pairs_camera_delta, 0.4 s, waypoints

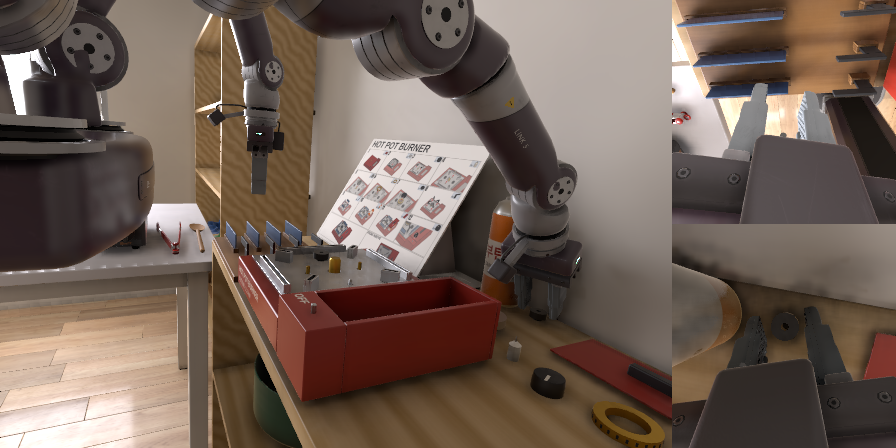R 323 126 617, 27 81 52, 70 21 -69, 36. L -159 -76 804, -8 97 22, 16 23 -96, 30. Base. Camera 262, 7 -97 -22

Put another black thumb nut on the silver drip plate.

R: position x=-1 y=+11 z=+3 rotation rx=+0.0 ry=-0.5 rz=-0.1 grip=-6 | L: position x=+0 y=+0 z=+0 rotation rx=+0.1 ry=+0.0 rz=+0.0 | base forward=+0 left=+0 turn_left=+0.0
